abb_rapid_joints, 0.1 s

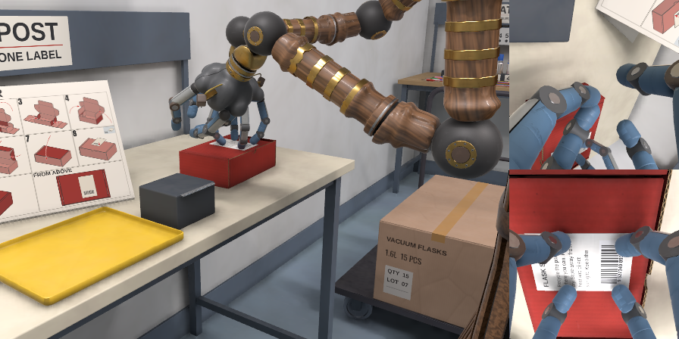R joints 28 56 -91 90 54 -88 -74, 667 -28 945, 5 -1 -100, -73 69 -4, 69, tips 0 -46 181, 42 0 180, 0 42 179, -43 1 180. L joints 19 -11 -17 131 2 -79 -128, 605 226 1025, 67 -5 -74, 44 83 34, 33, tips 0 45 179, 8 3 178, -3 -8 177, -52 0 180. Torso joints 531. Base. Camera -103 1083 1264, 52 -80 -29, -84 -54 0
T_ROB_R: MoveAbsJ [27.6,56.4,-91.1,89.5,53.6,-87.8,-73.9], vmax, fine, tool0;
T_ROB_R: g_MoveTo 69.1;
T_ROB_R: Set_thumb [0.0,-46.3,181.2];
T_ROB_R: Set_index [42.5,0.4,179.6];
T_ROB_R: Set_middle [0.2,42.4,179.3];
T_ROB_R: Set_ring [-43.1,0.5,179.9];
T_ROB_L: MoveAbsJ [18.8,-11.3,-16.5,131.4,2.3,-78.8,-128.2], vmax, fine, tool0;
T_ROB_L: g_MoveTo 33.4;
T_ROB_L: Set_thumb [0.0,44.7,179.4];
T_ROB_L: Set_index [7.5,2.8,178.1];
T_ROB_L: Set_middle [-3.4,-8.3,177.0];
T_ROB_L: Set_ring [-52.2,-0.3,179.6];
Set_torso [530.9];
Set_base [0.0,0.0,0.0];

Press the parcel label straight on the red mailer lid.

T_ROB_R: MoveAbsJ [27.9,56.7,-90.7,90.3,54.1,-88.6,-73.8], vmax, fine, tool0;
T_ROB_R: g_MoveTo 72.7;
T_ROB_R: Set_thumb [0.0,-44.8,180.7];
T_ROB_R: Set_index [46.7,0.0,181.0];
T_ROB_R: Set_middle [-0.6,47.4,180.8];
T_ROB_R: Set_ring [-40.0,0.0,178.8];
T_ROB_L: MoveAbsJ [18.8,-12.3,-16.1,132.9,2.5,-79.6,-128.7], vmax, fine, tool0;
T_ROB_L: g_MoveTo 18.1;
T_ROB_L: Set_index [2.2,0.0,175.1];
T_ROB_L: Set_middle [-0.6,-4.1,174.4];
T_ROB_L: Set_ring [-52.2,-0.3,179.5];
